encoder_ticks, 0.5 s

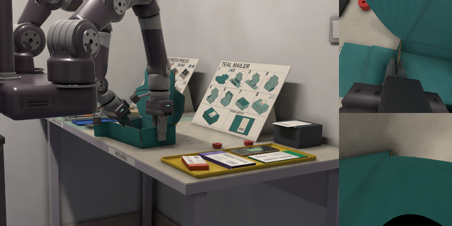R joints -25 52 5 102 -5 21 28, 430 -23 35, 1 -3 -100, 3 -100 3, 13. L joints -1 28 56 103 2 -45 1, 442 186 21, 62 1 -78, 3 -100 1, 6. Torso joints 723. Base. Camera -415 -1303 352, 56 81 -15, 82 -57 1
1762,2639,2109,3208,1994,2289,2363,13,2035,2365,2683,3215,2067,1538,2065,6,723,0,0,2048

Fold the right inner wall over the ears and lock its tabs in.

1760,2666,2115,3188,1981,2278,2372,8,2036,2368,2678,3211,2063,1549,2068,0,722,0,0,2048
